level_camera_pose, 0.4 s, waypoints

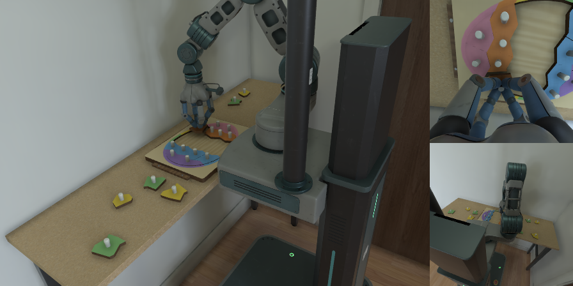R -105 602 1133, 0 100 0, -96 0 -29, 8, tips 0 -14 157, 14 0 157, 0 13 158, -14 0 157. Base. Camera 1454, -4 52 85, 100 8 0
R474650533500600500404500471008t500500500i500500500m500500500r500500500 B500500500

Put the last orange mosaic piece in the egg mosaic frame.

R474652533500600500404500473000t500509496i490500495m500487493r512500494
